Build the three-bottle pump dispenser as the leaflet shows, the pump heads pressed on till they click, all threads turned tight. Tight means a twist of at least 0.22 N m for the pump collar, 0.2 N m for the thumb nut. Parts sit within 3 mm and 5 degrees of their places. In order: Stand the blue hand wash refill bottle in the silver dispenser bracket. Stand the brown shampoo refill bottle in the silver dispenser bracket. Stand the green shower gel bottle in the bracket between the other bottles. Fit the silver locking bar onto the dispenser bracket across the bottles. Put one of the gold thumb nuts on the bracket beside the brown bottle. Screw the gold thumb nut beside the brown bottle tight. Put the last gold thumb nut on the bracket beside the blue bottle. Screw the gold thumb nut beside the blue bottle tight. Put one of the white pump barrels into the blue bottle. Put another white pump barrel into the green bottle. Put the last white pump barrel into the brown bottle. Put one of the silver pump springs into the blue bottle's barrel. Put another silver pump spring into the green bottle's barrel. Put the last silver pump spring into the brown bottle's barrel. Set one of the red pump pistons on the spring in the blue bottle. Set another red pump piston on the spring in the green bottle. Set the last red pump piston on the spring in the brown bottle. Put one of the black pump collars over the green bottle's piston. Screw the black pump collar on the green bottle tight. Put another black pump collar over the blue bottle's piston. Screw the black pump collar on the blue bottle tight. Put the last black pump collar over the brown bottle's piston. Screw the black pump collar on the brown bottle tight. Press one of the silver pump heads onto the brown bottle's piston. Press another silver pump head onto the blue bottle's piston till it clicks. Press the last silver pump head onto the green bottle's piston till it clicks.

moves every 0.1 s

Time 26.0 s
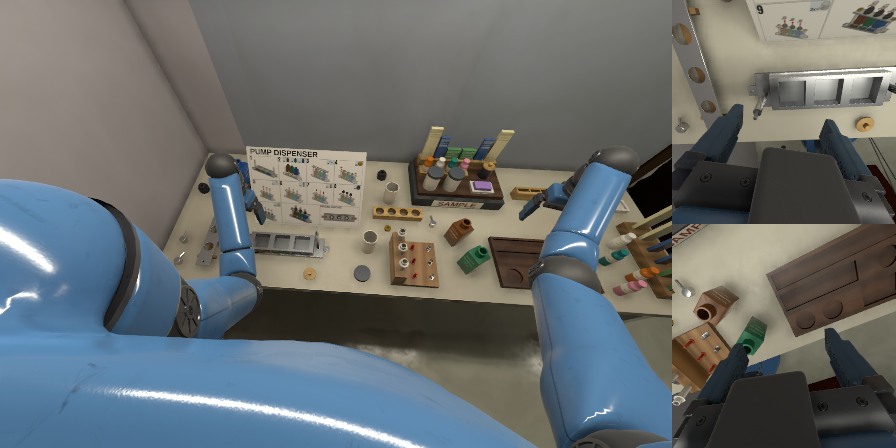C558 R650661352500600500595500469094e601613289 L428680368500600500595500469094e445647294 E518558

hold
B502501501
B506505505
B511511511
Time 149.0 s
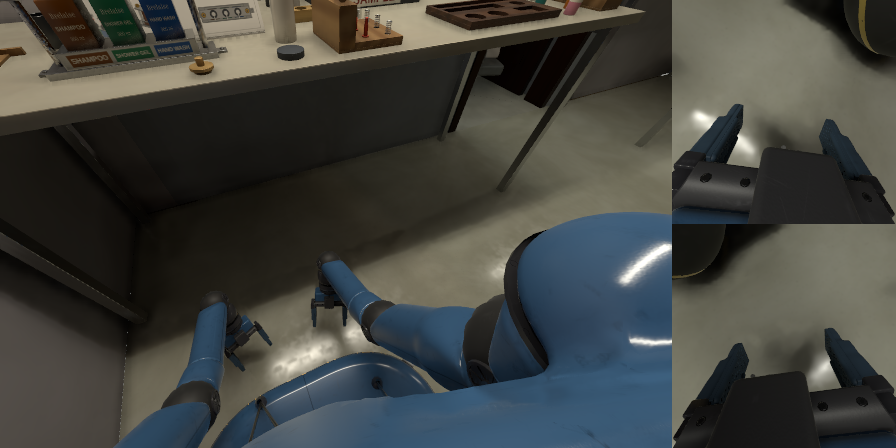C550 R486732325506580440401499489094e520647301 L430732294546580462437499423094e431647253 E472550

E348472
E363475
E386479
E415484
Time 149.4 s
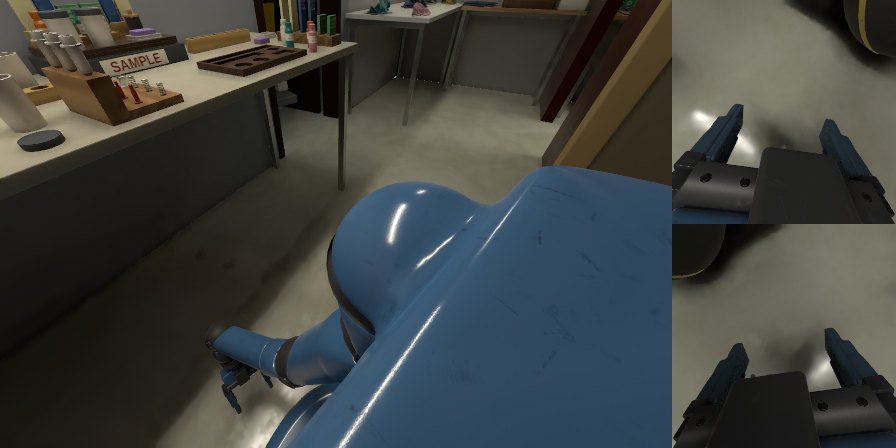C543 R434735298540580455426499433094e476649298 L406735240560580496494499400094e431649207 E436543

E448490
hold
hold
hold
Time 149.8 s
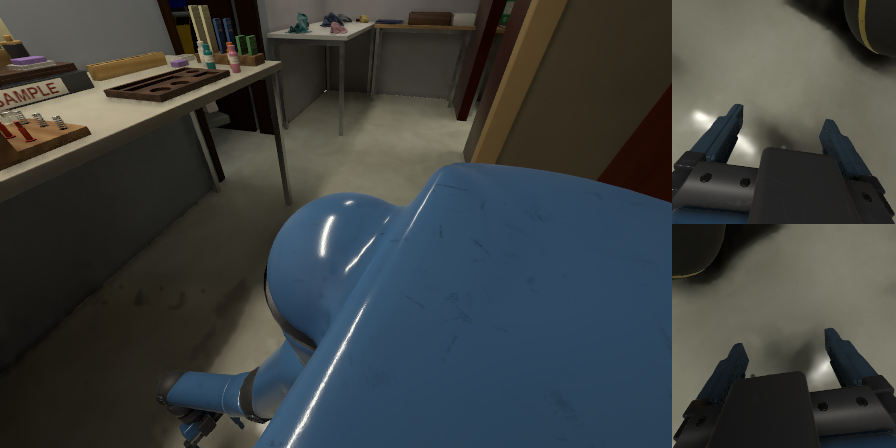C541 R423735284547580463439499421094e464650293 L406735223560580507512499401094e437650195 E426541

hold
hold
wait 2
B503496500
B509488500
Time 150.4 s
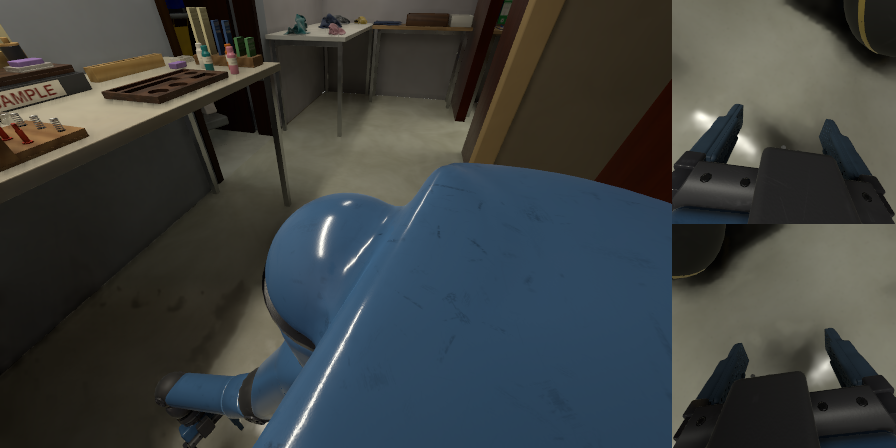C541 R423735285547580463439499420094e464650292 L406735223560580507512500401094e437650194 E425541

B517478500
B524469500
B530462500
B534456500
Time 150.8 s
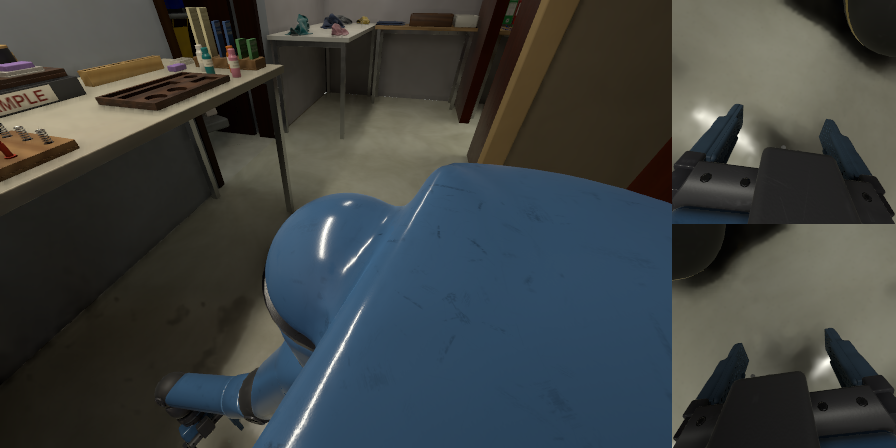C541 R423735284547580463439499420094e465650290 L406735223560580507512500401094e438650192 E425541

B537452500
B539450500
B539450500
B537453501
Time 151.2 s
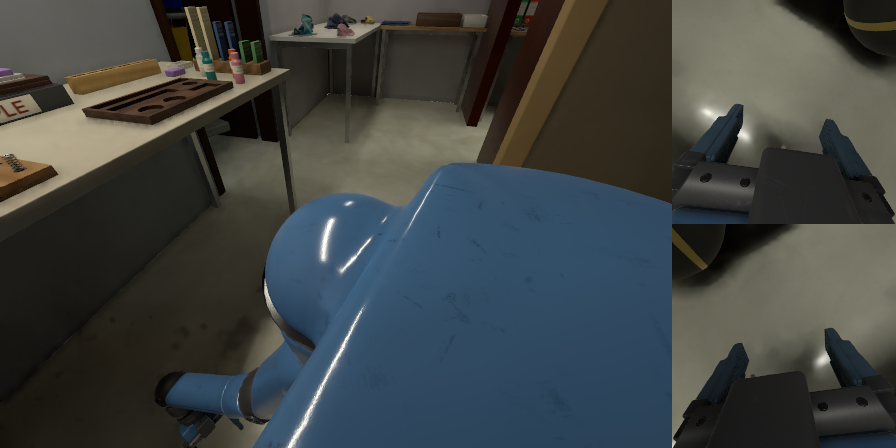C541 R423735284548580463439499420094e465650289 L406735222560580507512499401094e438650191 E425541

B533457501
B529463500
B523470500
B517478500
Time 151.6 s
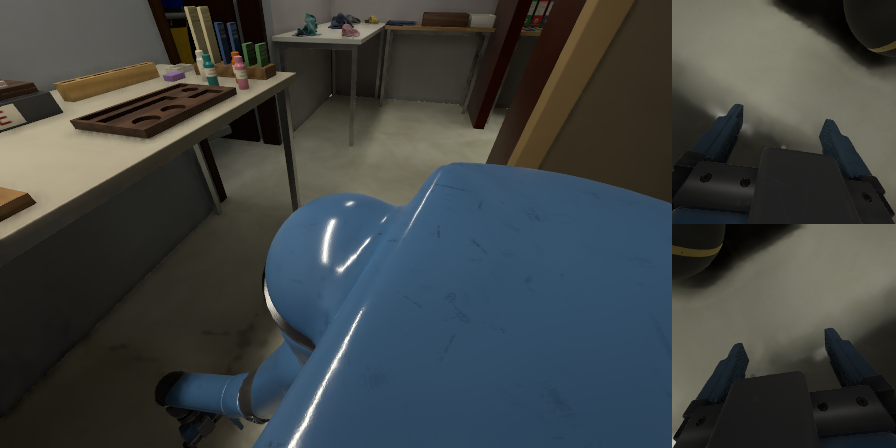C541 R423736284548580463439499420094e465650291 L406735222560580507512499401094e437650193 E425541

B509487500
hold
hold
hold
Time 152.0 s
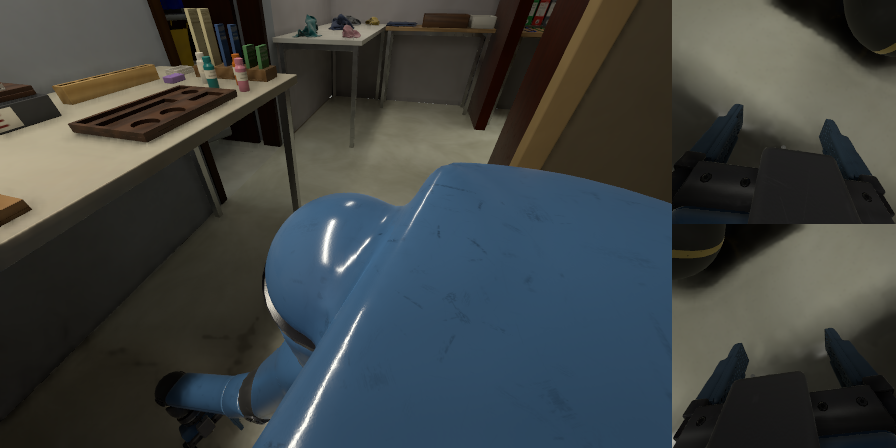C541 R423735284547580463439499420094e464650293 L406735223560580507512499401094e437650195 E425541

hold
hold
hold
R500499500 L500499500
R500496500e500496500 L500496500e500496500
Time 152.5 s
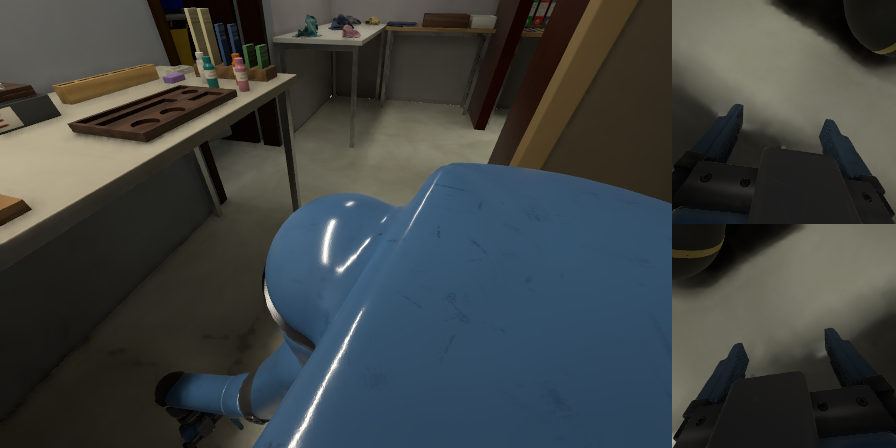C541 R423735284547580463439499420094e464650292 L406735222560580507512499401094e437650194 E425541

R500491500e500491500 L500491500e500491500
R500486500e499486500 L500486500e499486500
R500482500e500482500 L500482500e500482500
R500478500e501480500 L500478500e501480500
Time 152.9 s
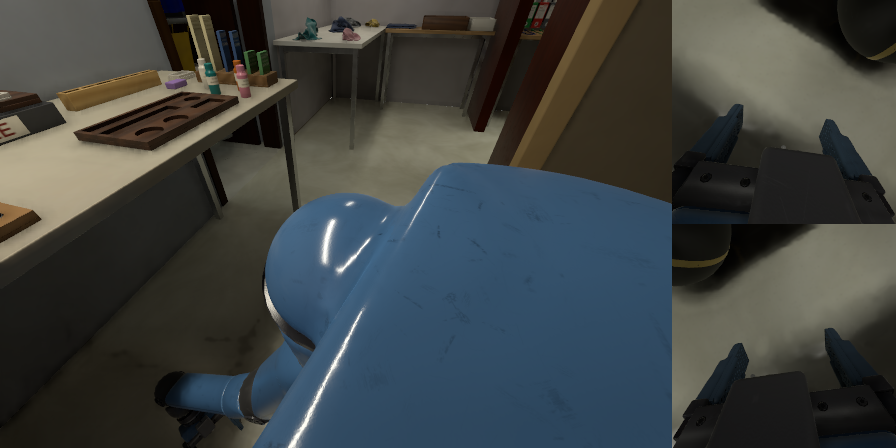C541 R423735284547580463439499420094e464650292 L406735222560580507512499401094e437650194 E425541

R500474500e503481499 L500474500e503481499
R500475500e503481499 L500475500e503481499
R500479500e501480500 L500479500e500480500
R500480500e499479500 L500480500e499479500
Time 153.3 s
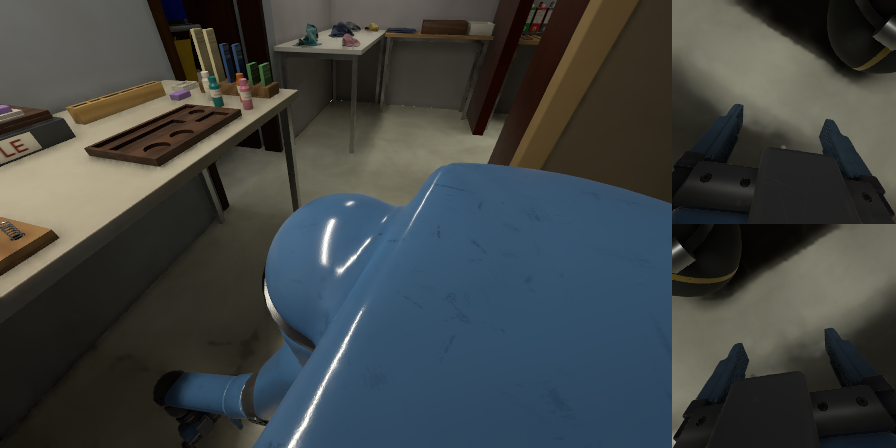C541 R423734284547580463439499420094e465650292 L406734222560580507512499401094e438650194 E425541

R500480500e499479500 L500480500e499479500
R500479500e500479500 L500479500e500480500
R500478500e500480500 L500479500e500480500
R500480500e499479500 L500480500e500479500
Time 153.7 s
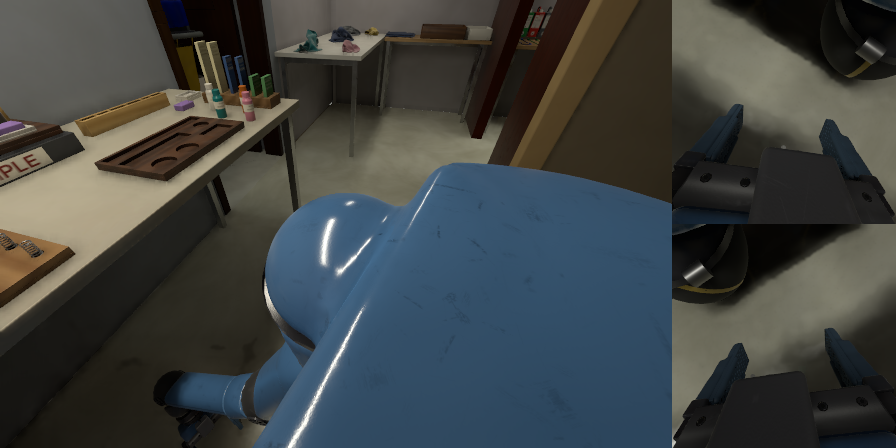C541 R423733284547580463439499420094e465650292 L406734222560580507512499401094e438650194 E425541

R500480500e499479500 L500480500e500479500
R500479500e500480500 L500478500e500480500
R500480500e500480500 L500479500e500480500
R500480500e500480500 L500480500e500480500
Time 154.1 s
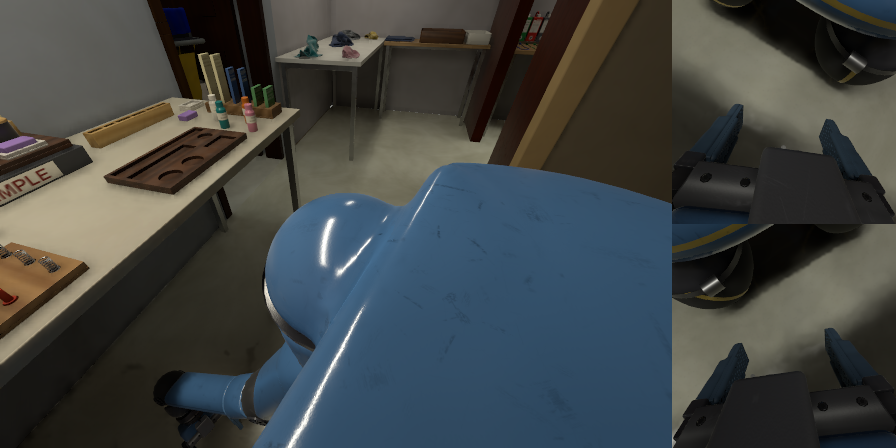C541 R423734284547580463439499420094e465649292 L406733222560580507512499401094e438649194 E425541

R500481500e499480500 L500481500e499480500
R500481500e499480500 L500481500e499480500
R500480500e499480500 L500481500e499480500
R500479500e500480500 L500480500e500480500
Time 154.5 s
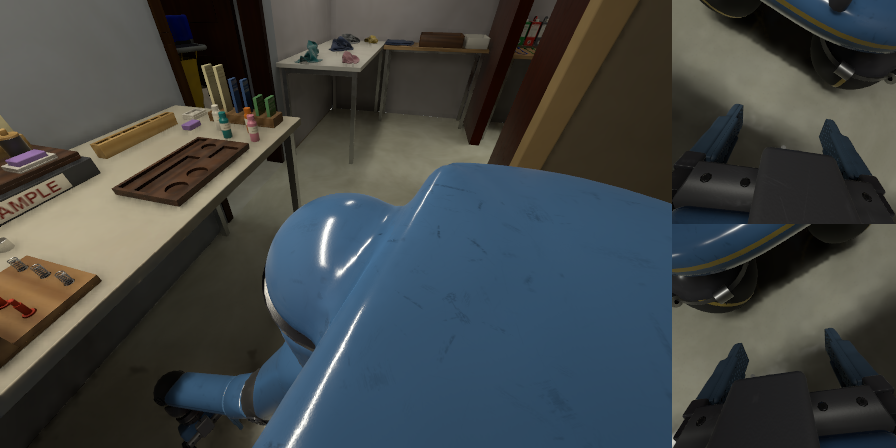C541 R423734284548580463439499420094e465650292 L406734222560580507512499401094e438650194 E425541

R500480500e500480500 L500480500e500480500
R500480500e500480500 L500480500e500480500
R500480500e500480500 L500480500e500480500
R500481500e499479500 L500481500e499479500
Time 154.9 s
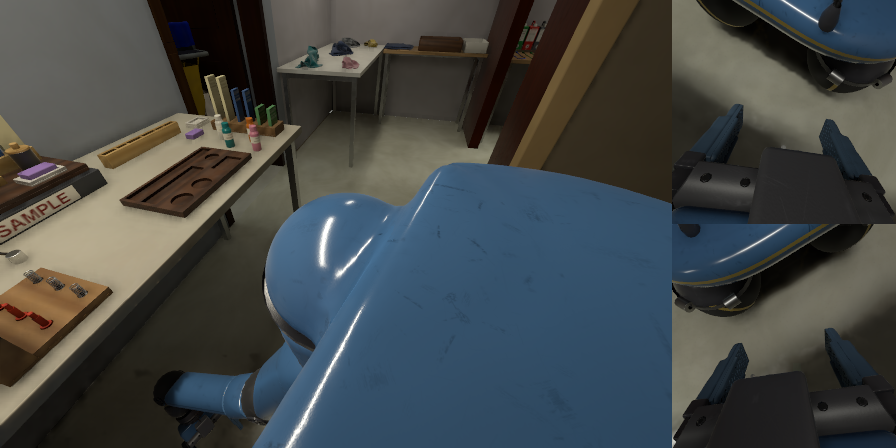C541 R423734284547580463439499420094e465650292 L406734222560580507512499401094e438650194 E425541

R500484500e497478501 L500484500e497478501
R500488500e496481501 L500488500e496481501
R501494500e498490500 L500493500e498490501
hold
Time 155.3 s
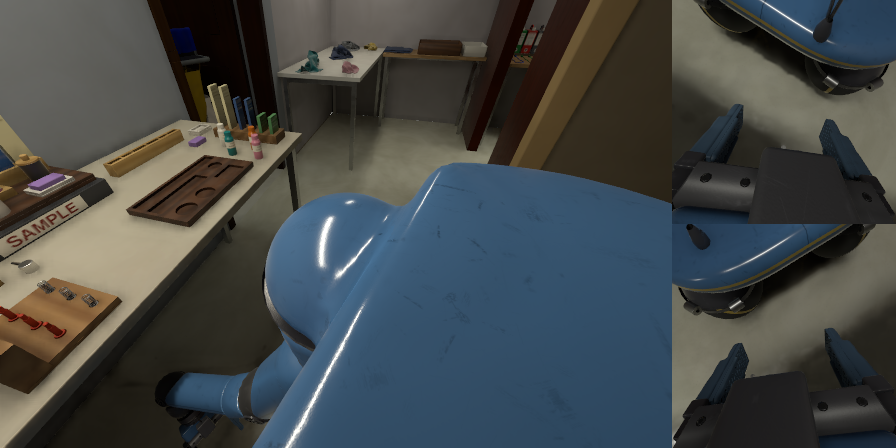C541 R423736284547580463439499420094e464650292 L406736222560580507512500401094e436650194 E425541

R500499500
hold
hold
hold
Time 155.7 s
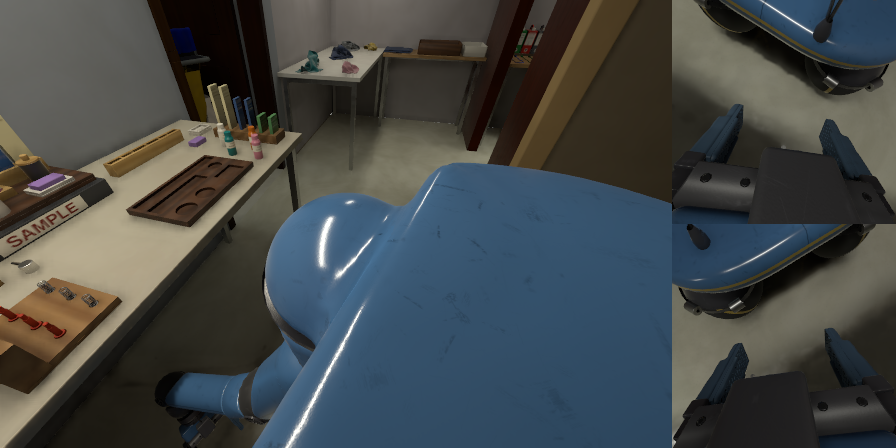C541 R423735284547580463439499420094e464650292 L406735222560580507512499401094e437650194 E425541

R502500504506507496500
R505500510513515493500
R507499515518522490500
R508499517522528488500
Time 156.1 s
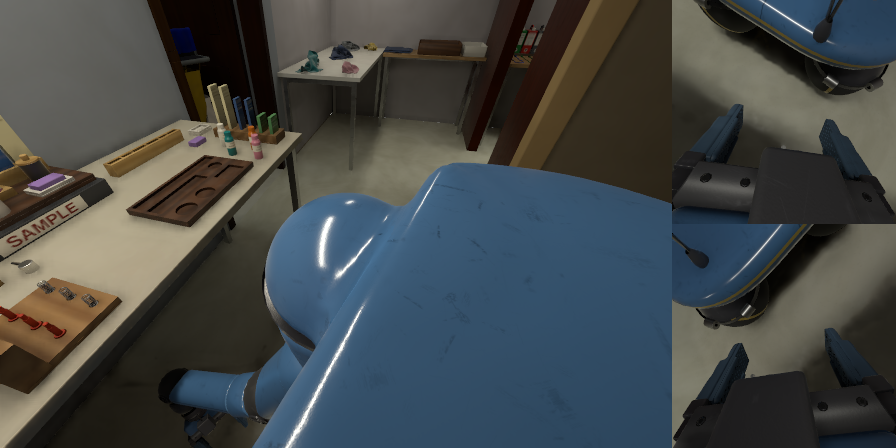C541 R425735289548581468422523441094e466651293 L406735222560580507512499401094e437650194 E425541

R508499518525530487500
R509499519525531488500
R508499520526531489500
R509499519526531489500
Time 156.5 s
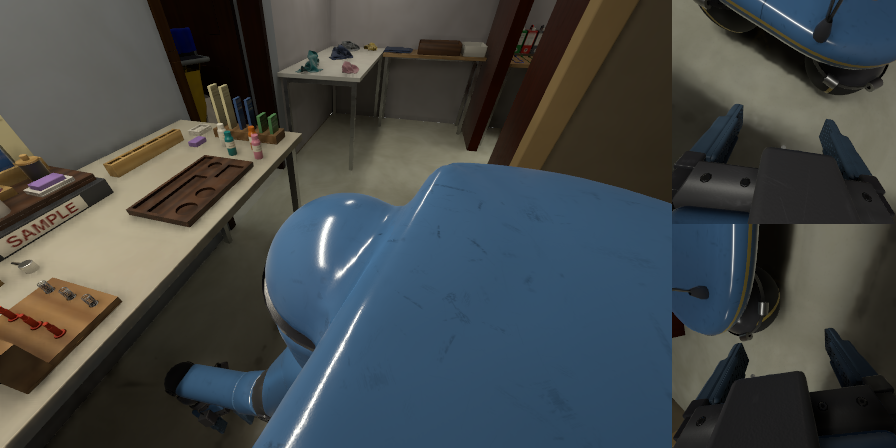C541 R429735297550584477414550496094e470652293 L406735222560580507512499401094e437650194 E425541

R509499518526531490500
R509499519526532492500
R509499520526532493500
R509499519526532493500
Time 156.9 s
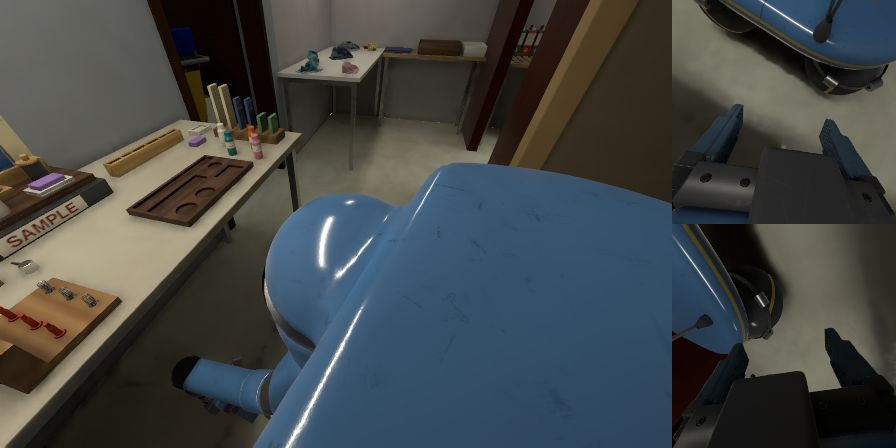C541 R433735306551585485433550556094e473653293 L406735222560580507512499401094e437650194 E425541

R509499519526532494500
R509499519527532494500
R509499519527532495500
R508499519527532497500
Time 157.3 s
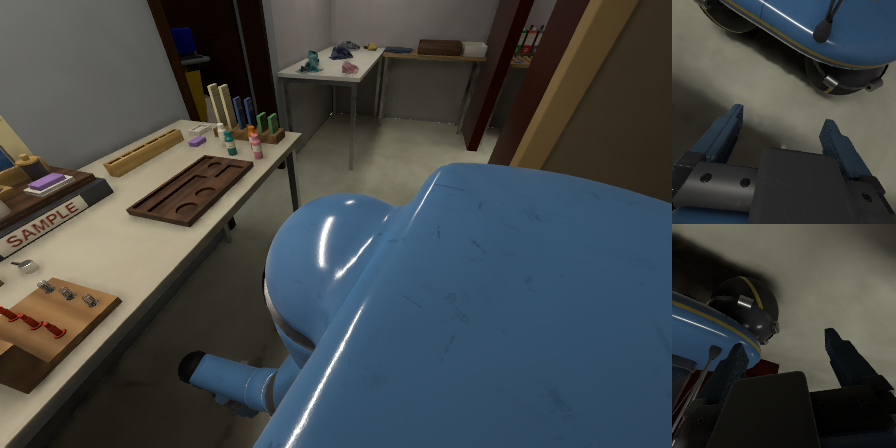C541 R436735313553585493469526591094e476654294 L406735222560580507512499401094e437650194 E425541

R509499519527532498500
R509499519527531498500
R508499519527532499500
R508499519527532500500
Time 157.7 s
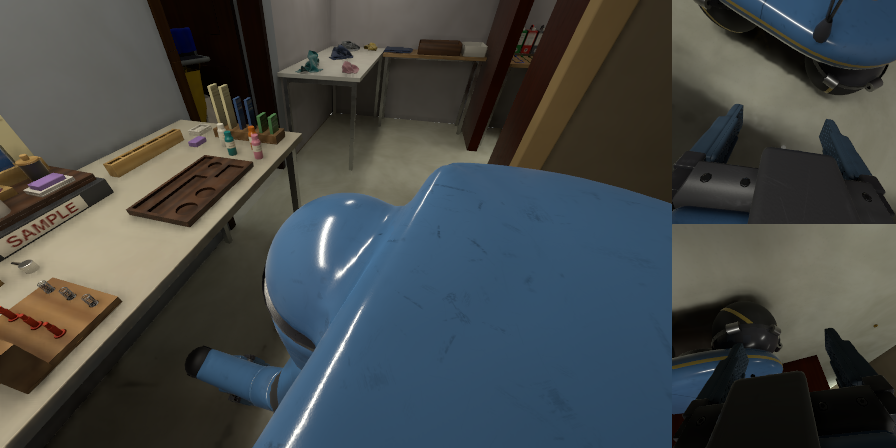C541 R441734323554584503524481595094e478655294 L406735222560580507512499401094e437650194 E425541

R509498519527531501500
R509498519528531502500
R509499519528532503500
R508499519528531504500
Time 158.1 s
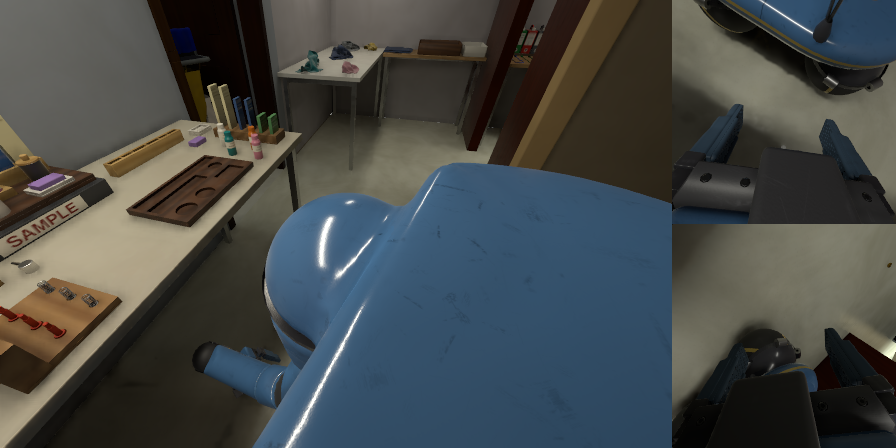C541 R445734332555583512563449558094e480655294 L406735222560580507512499401094e437650194 E425541

R508499519528531505500
R509498519528531506500
R509498519527530506500
R509499519528530507500
